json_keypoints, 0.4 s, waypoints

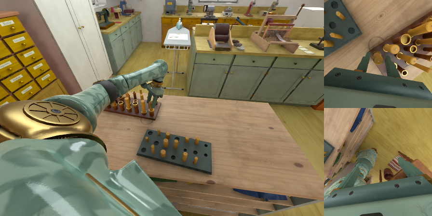R 329 -336 368, 0 1 -100, 0 -100 -1, 110. L 434 496 114, -30 7 -95, 23 97 0, 42. Base. Camera 95 58 613, 50 51 -70, 71 -70 0
{"right": {"points": [329.2, -337.1, 488.4, 329.1, -271.1, 368.9, 329.0, -401.1, 367.8]}, "left": {"points": [470.5, 487.2, 228.1, 441.5, 525.9, 114.0, 427.2, 465.3, 114.1]}, "base": [0.0, 0.0, 0.000]}

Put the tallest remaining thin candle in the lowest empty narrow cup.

{"right": {"points": [329.1, -337.1, 488.3, 329.1, -271.1, 368.8, 329.0, -401.1, 367.8]}, "left": {"points": [468.3, 483.4, 269.0, 439.2, 522.2, 154.8, 424.9, 461.5, 154.9]}, "base": [0.0, 0.1, 0.000]}
